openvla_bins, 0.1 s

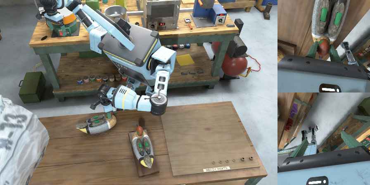R -519 -395 1422, 2 67 74, -83 -41 39, 110. L -191 136 1392, 1 67 74, -37 -68 63, 38. Base. Camera 1221, -1 -67 -74

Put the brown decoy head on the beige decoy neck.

128 128 128 128 128 128 255 128 128 128 128 128 128 122 128 128 128
